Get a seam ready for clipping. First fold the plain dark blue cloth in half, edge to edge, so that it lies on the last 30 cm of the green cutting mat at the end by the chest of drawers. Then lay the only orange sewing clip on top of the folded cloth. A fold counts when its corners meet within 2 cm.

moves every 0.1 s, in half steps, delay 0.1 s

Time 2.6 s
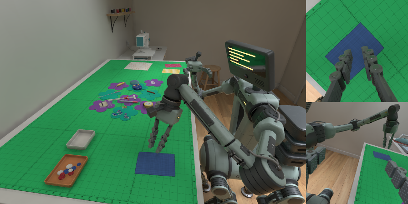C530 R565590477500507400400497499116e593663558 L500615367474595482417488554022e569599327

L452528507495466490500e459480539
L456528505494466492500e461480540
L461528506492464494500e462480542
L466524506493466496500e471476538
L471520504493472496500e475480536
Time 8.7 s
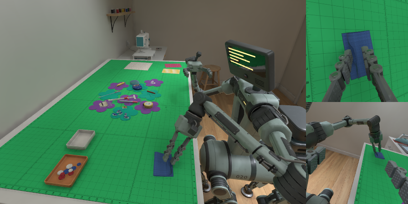C530 R565590477500507400400497499116e593663558 L517625367452581467413450503022e588596317

L492466538492526488500
L483474548490530484500
L477478559489532485500
L469482568490534487500
L464486577490534487500
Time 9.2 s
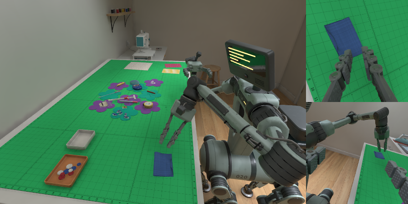C530 R565590477500507400400497499116e593664558 L511617382455585472412464532022e577585325

L456490586492534488500e445456559
L451492592492534488500e445458566
L450496594492532491500e444466573
L449500595494530492500
L449502595494528492500
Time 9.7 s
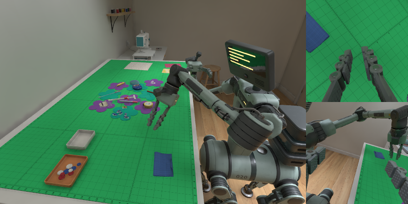C530 R565590477500507400400497499116e593664558 L498616407458588479423478560022e561575345

L447504594495528493500
L447506594494528495500
L447508594494526495500
L447510594494526495500
L445510593495528496500e468500588
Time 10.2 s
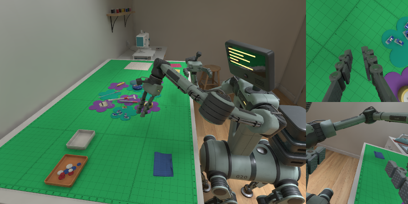C530 R565590477500507400400497499116e593663558 L483618434460590483440488579022e547574370

L445512593495528496500
L448514592495528496500
L447516591495530496500
L447516588494532495500
L454518579495530496500
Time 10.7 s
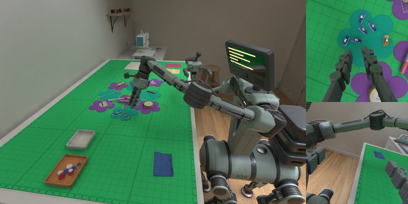C530 R565590477500507400400497499116e593663558 L468622460463592489464497593022e541578398

L464516564496526499500
L475512542496522499500
L484510526497516500500
L488504511500508500500
hold
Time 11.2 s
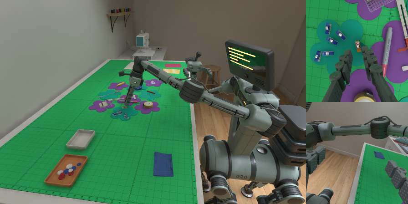C530 R565590477500507400400497499116e593663558 L462625471464593493481500598022e540582413

hold
L501500498500500503500
hold
L498500499
hold
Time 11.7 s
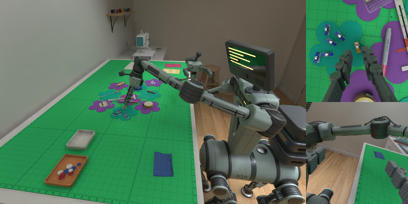C530 R565590477500507400400497499116e593664558 L462625471463593493482500598022e540582412

L497502500
L486508498500498500500
L477516496498496499500
L481524497
L493524499
